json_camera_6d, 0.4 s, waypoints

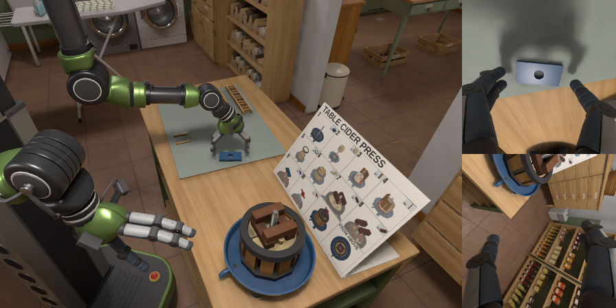R -121 172 523, 76 54 37, 64 -52 -57, 126, tips 0 -75 146, 12 74 147, -12 74 147. L -2 -16 1102, -1 74 67, 100 -1 2, 104, tips 0 60 146, 12 -60 147, -12 -60 147. Base. Camera 773, 1 -74 -67
{"right": {"position": [-0.121, 0.172, 0.523], "rotation": [0.112, -0.665, 0.739, 0.640, -0.520, -0.565], "gripper": 0.126, "thumb": [0.000, -0.075, 0.146], "index": [0.012, 0.074, 0.147], "middle": [-0.012, 0.074, 0.147]}, "left": {"position": [-0.002, -0.016, 1.102], "rotation": [-0.023, -0.668, 0.744, 1.000, -0.009, 0.023], "gripper": 0.104, "thumb": [0.000, 0.060, 0.146], "index": [0.012, -0.060, 0.147], "middle": [-0.012, -0.060, 0.147]}, "base": [0.000, 0.000, 0.000]}

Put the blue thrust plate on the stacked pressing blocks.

{"right": {"position": [-0.121, 0.172, 0.523], "rotation": [0.112, -0.665, 0.738, 0.641, -0.519, -0.565], "gripper": 0.126, "thumb": [0.000, -0.075, 0.146], "index": [0.012, 0.074, 0.147], "middle": [-0.012, 0.074, 0.147]}, "left": {"position": [-0.001, 0.003, 1.118], "rotation": [-0.023, -0.667, 0.744, 1.000, -0.013, 0.020], "gripper": 0.093, "thumb": [0.000, 0.054, 0.146], "index": [0.012, -0.055, 0.147], "middle": [-0.012, -0.055, 0.147]}, "base": [0.000, 0.000, 0.000]}
